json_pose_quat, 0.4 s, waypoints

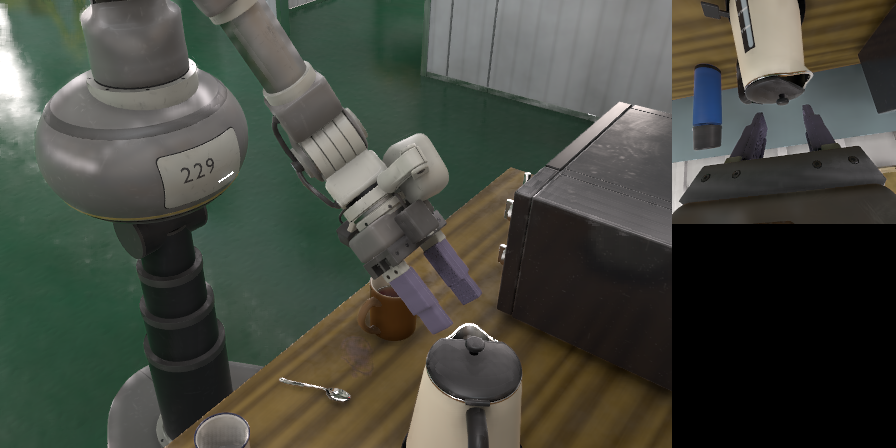R 625 -25 244, 76 4 -64, -5 100 0, 51. Camera 910 -510 723, -57 60 -56, 74 68 -2
{"arm": {"position": [0.625, -0.025, 0.244], "rotation": [0.422, -0.021, 0.906, 0.012], "gripper": 0.051}}

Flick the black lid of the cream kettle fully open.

{"arm": {"position": [0.658, -0.022, 0.217], "rotation": [0.423, -0.022, 0.906, 0.012], "gripper": 0.039}}
